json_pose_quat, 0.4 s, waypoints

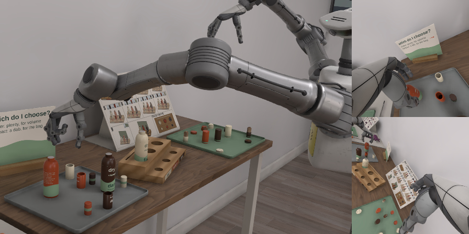R 500 -398 1276, 0 0 -100, 97 24 0, 104, tips 9 -10 133, 25 112 135, 6 113 135, -11 113 131. L 837 305 1008, -1 -1 -100, -100 2 1, 57, tips 13 -14 134, 26 -87 135, 6 -88 135, -11 -44 71. Base. Camera 214 1503 1497, 23 -93 -28, -96 -26 7
{"right": {"position": [0.500, -0.398, 1.276], "rotation": [0.001, 0.615, 0.789, -0.001], "gripper": 0.104, "thumb": [0.009, -0.010, 0.133], "index": [0.025, 0.112, 0.135], "middle": [0.006, 0.113, 0.135], "ring": [-0.011, 0.113, 0.131]}, "left": {"position": [0.837, 0.305, 1.008], "rotation": [0.009, 0.700, -0.714, 0.001], "gripper": 0.057, "thumb": [0.013, -0.014, 0.134], "index": [0.026, -0.087, 0.135], "middle": [0.006, -0.088, 0.135], "ring": [-0.011, -0.044, 0.071]}, "base": [0.000, 0.000, 0.000]}

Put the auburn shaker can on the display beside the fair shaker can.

{"right": {"rotation": [0.000, 0.614, 0.789, 0.000], "middle": [0.007, 0.113, 0.135]}, "left": {"position": [0.865, 0.345, 1.002], "rotation": [0.000, 0.800, -0.600, -0.001], "gripper": 0.058, "thumb": [0.013, -0.013, 0.134], "index": [0.026, -0.088, 0.135]}}
